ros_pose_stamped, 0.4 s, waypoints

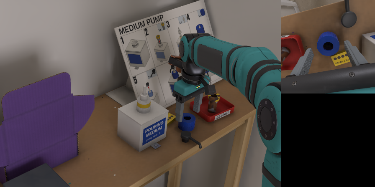R 551 -439 853, 0 0 -100, 17 99 0, 70. Camera 20 561 1639, 49 -68 -54, -79 -61 5
pose: {position: {x: 0.5513, y: -0.4385, z: 0.8531}, orientation: {x: 0.084, y: 0.996, z: 0.000, w: 0.001}}
gripper: {position: 0.0701}

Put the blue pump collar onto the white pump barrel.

pose: {position: {x: 0.5513, y: -0.4385, z: 0.8191}, orientation: {x: 0.084, y: 0.996, z: 0.001, w: 0.002}}
